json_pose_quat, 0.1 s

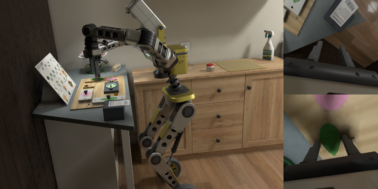R 418 -439 32, 2 -10 -99, 33 94 -9, 62. L 466 281 267, 0 0 -100, -29 96 0, 46. Base. Camera 534 1754 645, -19 -92 -34, -97 23 -7
{"right": {"position": [0.418, -0.439, 0.032], "rotation": [0.020, 0.168, 0.984, -0.049], "gripper": 0.062}, "left": {"position": [0.466, 0.281, 0.267], "rotation": [0.001, -0.148, 0.989, -0.001], "gripper": 0.046}, "base": [0.000, 0.000, 0.000]}

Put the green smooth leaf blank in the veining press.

{"right": {"position": [0.419, -0.440, 0.026], "rotation": [0.021, 0.168, 0.984, -0.049]}}
